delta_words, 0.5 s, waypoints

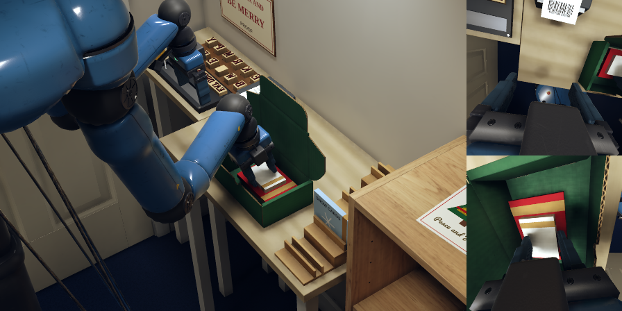R -23 1234 1379, 23 96 14, -82 27 -51, 47. L -180 1113 1569, 9 99 6, 54 0 -84, 94. Base. Camera 1284, -5 65 76, 100 7 0

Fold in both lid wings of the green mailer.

R left 8 up 36 near 6 tipnear 1 ccw 1 L right 0 B500500500
